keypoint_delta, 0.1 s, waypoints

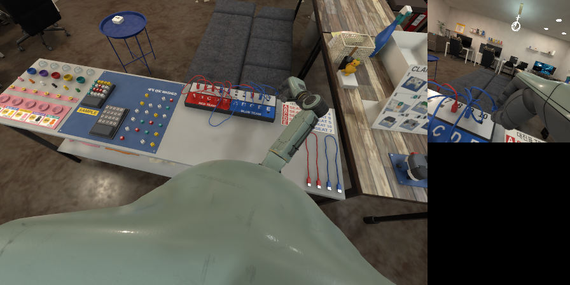R 326 645 619, -26 87 42, 26 -36 90, 1, tips 19 41 149, 22 67 151, 8 54 75, -13 52 67. Base. Camera 758, 0 88 47, 100 0 0

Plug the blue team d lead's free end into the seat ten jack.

R496515500500498504498501496t502511497i501488496m500500500r500499501 B500500500
